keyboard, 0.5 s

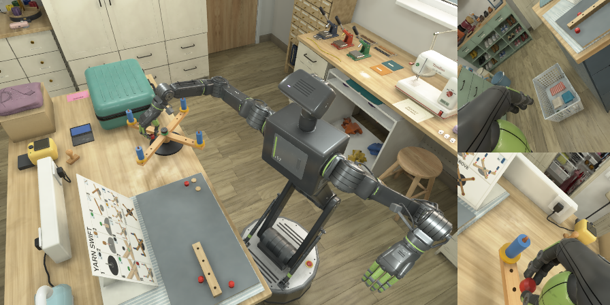R -360 983 1054, 1 100 0, -88 1 -47, 15, tips 15 31 124, 24 61 126, 6 60 125, -10 43 56, -22 42 51. L 471 944 395, 1 100 0, 86 0 52, 96, tips 15 12 123, 21 -106 124, 4 -106 125, -13 -107 122, -28 -104 102. Base. Camera 1150, 0 72 69, 100 0 0

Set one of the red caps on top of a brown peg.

R> a67 r20 w87 e20 x14
